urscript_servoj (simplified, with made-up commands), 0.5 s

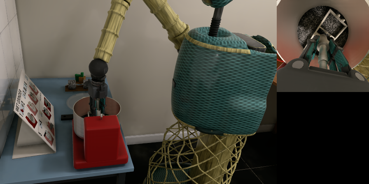R joints 139 -5 35 113 -35 -35 -57, 596 94 180, 0 -1 -100, -88 -47 0, 31. Torso joints 609. Base. Camera 563 1140 861, -14 -87 -47, -99 10 9
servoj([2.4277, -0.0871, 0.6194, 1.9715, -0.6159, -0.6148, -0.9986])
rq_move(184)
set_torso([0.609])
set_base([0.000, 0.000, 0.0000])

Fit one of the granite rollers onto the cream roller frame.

servoj([2.4248, -0.0886, 0.6176, 1.9711, -0.6170, -0.6119, -0.9982])
rq_move(136)
set_base([0.000, 0.000, 0.0001])
